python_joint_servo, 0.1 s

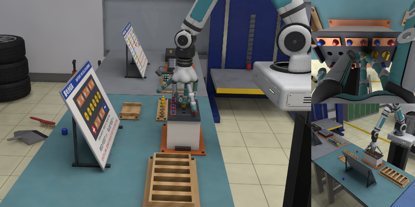R joints 22 22 131 0 27 126, 419 -144 159, 0 0 -100, -85 -53 0, 4, tips 0 -6 145, 117 -38 125, 7 10 146, -6 11 146, -113 -37 129. Torso joints 774. Base. Camera 587 1311 684, -4 -94 -34, -100 4 1
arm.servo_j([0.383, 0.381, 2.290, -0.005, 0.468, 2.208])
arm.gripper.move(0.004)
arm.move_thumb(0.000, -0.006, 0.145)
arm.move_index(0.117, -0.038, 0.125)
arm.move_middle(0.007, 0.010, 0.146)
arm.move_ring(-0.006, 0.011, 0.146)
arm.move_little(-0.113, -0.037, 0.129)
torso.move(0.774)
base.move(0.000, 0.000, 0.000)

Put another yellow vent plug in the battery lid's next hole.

arm.servo_j([0.384, 0.383, 2.291, -0.006, 0.468, 2.671])
arm.gripper.move(0.000)
arm.move_thumb(0.000, 0.011, 0.133)
arm.move_middle(-0.001, -0.001, 0.138)
arm.move_ring(0.001, -0.001, 0.138)
arm.move_little(-0.113, -0.036, 0.129)
